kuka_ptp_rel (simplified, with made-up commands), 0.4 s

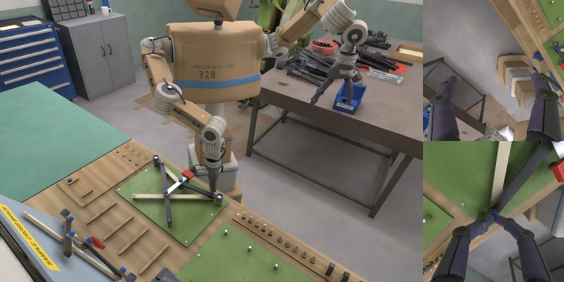R joints 78 1 -104 56 -71 -3 -27, 431 -111 70, 0 0 -100, -99 11 0, 0, tips 0 -6 146, 0 9 147. L joints 142 14 -146 71 -75 58 -142, 445 311 446, 0 0 -100, 0 -100 0, 126, tips 0 75 146, 0 -74 147. Torso joints 607. Base. Camera 1147 -311 900, -76 20 -61, 24 97 3

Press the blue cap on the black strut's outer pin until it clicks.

R: PTP_REL {A1 -0.83, A2 -0.80, A3 -0.72, A4 -2.20, A5 0.93, A6 0.45, A7 -1.15}
R: SET_thumb({thumb_x 0.0, thumb_y 1.8, thumb_z -0.9})
R: SET_index({index_x 0.0, index_y -3.3, index_z -1.0})
L: PTP_REL {A1 -0.34, A2 -0.45, A3 -0.49, A4 -0.76, A5 0.13, A6 0.48, A7 -0.35}
